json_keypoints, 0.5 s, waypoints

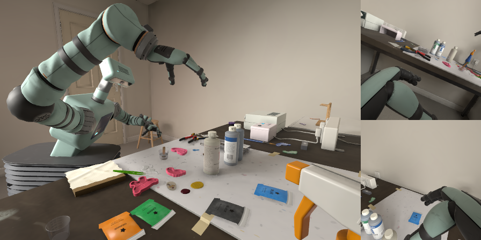R 605 -500 303, 43 52 -74, 79 -61 3, 81, tips 13 -10 103, 18 89 104, 3 90 105. L 436 101 -8, -24 -91 -35, -96 27 -3, 81, tips 13 10 103, 18 -89 104, 3 -89 105. Camera 561 -985 292, 5 98 -19, 100 -5 0
{"right": {"points": [554.0, -562.5, 391.6, 565.2, -469.9, 301.0, 644.9, -531.1, 304.1], "thumb": [12.6, -10.3, 103.3], "index": [17.8, 89.0, 104.3], "middle": [3.4, 89.6, 105.3]}, "left": {"points": [464.6, 209.8, 34.1, 387.5, 114.4, -9.1, 484.4, 87.6, -5.9], "thumb": [12.7, 10.3, 103.3], "index": [17.8, -89.0, 104.3], "middle": [3.4, -89.5, 105.3]}}

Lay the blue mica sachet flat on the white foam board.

{"right": {"points": [554.6, -563.2, 389.8, 565.6, -470.5, 299.2, 645.4, -531.7, 302.1]}, "left": {"points": [464.6, 209.5, 29.6, 387.5, 114.1, -13.6, 484.4, 87.3, -10.4]}}
